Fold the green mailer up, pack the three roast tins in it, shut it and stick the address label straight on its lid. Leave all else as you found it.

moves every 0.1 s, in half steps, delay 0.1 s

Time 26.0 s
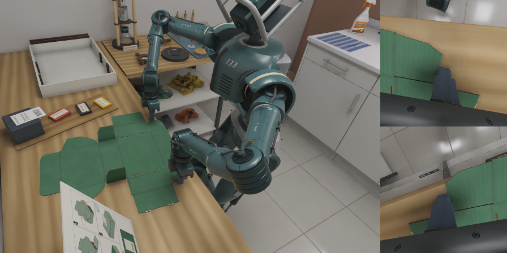C539 R469698499500600500537500407000e475604563 L507698408500600500537500407000e544611349

hold
R505500492
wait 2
R503496493 L497496507
R503490493 L497490507
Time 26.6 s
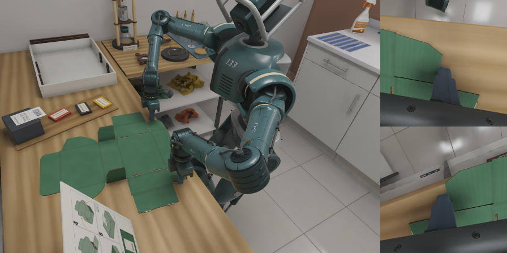C539 R469698499499600501537501407000e475604562 L507698408501600499537499407000e543611350

R503480493 L495482508
R503476491 L495476508
R504472488 L495470510
R506470487 L496470512
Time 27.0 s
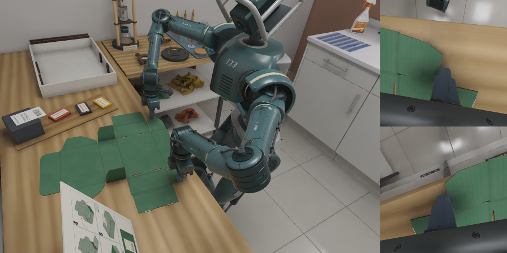C539 R469694498499600501537501407000e476602563 L507694408501600499537499407000e543610349

R507470486 L494470516
R506472484e501480494 L494472516
R508474483 L493472519
R506478484 L494478516
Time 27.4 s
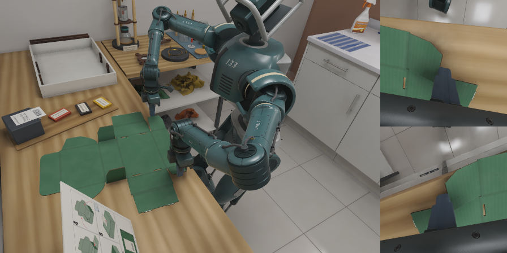C539 R470688496500600500537500407000e476598562 L506688410500600499537499407000e542607350

R501498502 L501500497
R491524520 L507524478
R489550526 L513550472
R491560520 L510560479
